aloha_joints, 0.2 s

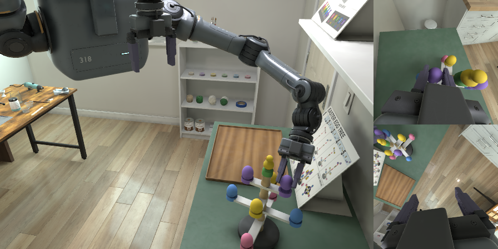R joints 149 3 -108 112 -50 49 -153, 316 55 601, 0 0 -100, 0 -100 0, 94. L joints 51 56 -61 70 -53 21 34, 585 336 264, 32 -63 -71, -89 -45 0, 35. Torso joints 766. Base. Camera 990 -249 816, -75 45 -48, 52 85 -1
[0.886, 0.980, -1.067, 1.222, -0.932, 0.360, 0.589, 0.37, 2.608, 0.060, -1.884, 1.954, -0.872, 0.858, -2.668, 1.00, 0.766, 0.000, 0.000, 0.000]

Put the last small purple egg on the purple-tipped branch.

[0.885, 0.978, -1.070, 1.213, -0.931, 0.363, 0.584, 0.22, 2.608, 0.060, -1.884, 1.954, -0.872, 0.858, -2.668, 1.00, 0.766, 0.000, 0.000, 0.000]
